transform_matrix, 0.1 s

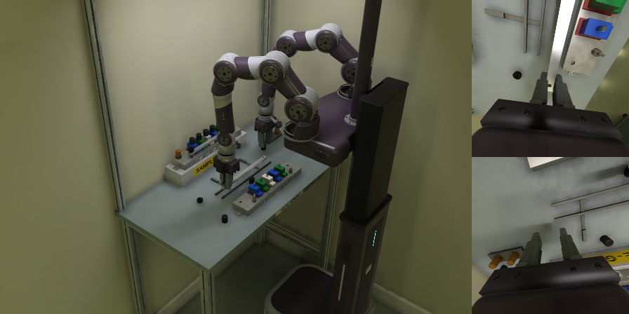R 406 -79 85, -1 0 -100, 6 100 0, 38. L 320 291 108, 1 1 -100, -100 -1 -1, 16. Base. Camera -790 1575 1382, 53 -64 -56, -77 -64 0
right matrix: -0.998 0.058 -0.012 0.406 0.058 0.998 0.004 -0.079 0.012 0.004 -1.000 0.085; gripper: 0.038
left matrix: 0.006 -1.000 0.013 0.320 -1.000 -0.006 0.010 0.291 -0.010 -0.013 -1.000 0.108; gripper: 0.016
base: 0.000 0.000 0.000

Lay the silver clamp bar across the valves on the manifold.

right matrix: -0.997 0.071 -0.004 0.435 0.071 0.998 -0.001 -0.114 0.004 -0.001 -1.000 0.072
left matrix: 0.005 -1.000 0.007 0.275 -1.000 -0.005 -0.001 0.258 0.001 -0.007 -1.000 0.111; gripper: 0.000
